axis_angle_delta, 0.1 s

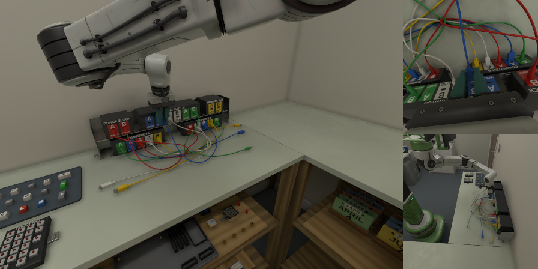R 873 29 134, 20 -1 -98, 0 100 -1, 19. Base. Camera 167 245 419, 78 -44 -45, -51 -86 -3

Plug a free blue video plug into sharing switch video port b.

position: 1.2 -0.1 -0.8; rotation: 0.45 -0.81 -0.38 0.6; gripper: 0.0
base: 0.0 0.0 0.0
